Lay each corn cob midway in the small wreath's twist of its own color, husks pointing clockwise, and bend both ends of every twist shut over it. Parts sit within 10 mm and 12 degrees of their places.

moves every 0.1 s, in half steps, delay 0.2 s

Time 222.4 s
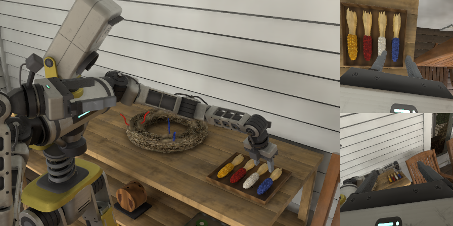C525 R461572433584507553553504415110e408638390 L584690534527592528572500430052e515643565

L502528501500494500500
L500512500498498499497
L500502500498500499497
L500502500
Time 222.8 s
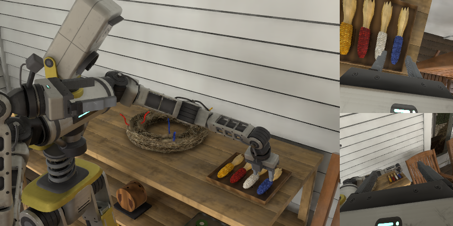C525 R461572433584507553553504415110e408638390 L585698534524592531578500438052e515645562

hold
hold
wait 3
L498522499
L498544496500502500500
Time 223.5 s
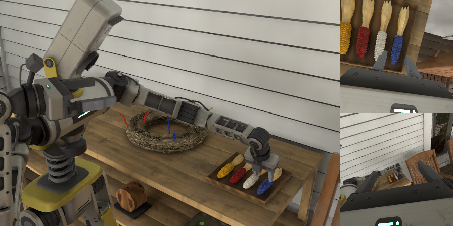C525 R461572433584507553553504415110e408638390 L585698534525592530578500438049e515645562

L497554498
L499548497
L498536499
L498524499
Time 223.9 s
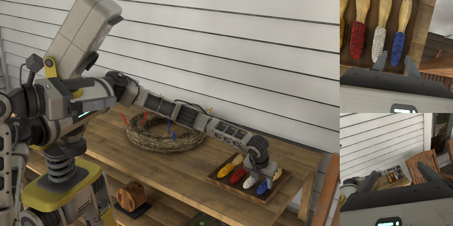C525 R461572433584507553553504415110e408638390 L585707534525592530578500437049e514647560

L500514500
L500510500
hold
hold
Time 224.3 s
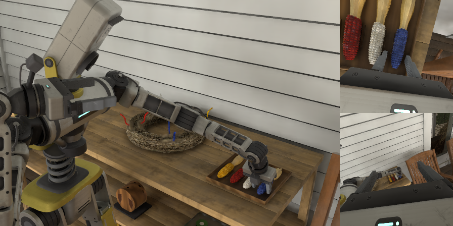C525 R461572433584507553553504415110e408638390 L584712533525592530578500437049e513649559

L502500501500500500471
hold
hold
hold
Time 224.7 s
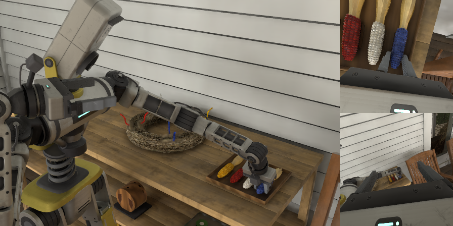C525 R461572433584507553553504415110e408638390 L585712533525592530578500437031e513649558

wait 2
L500472500
L500444500
L500416500500508500500
L497408501502516501500
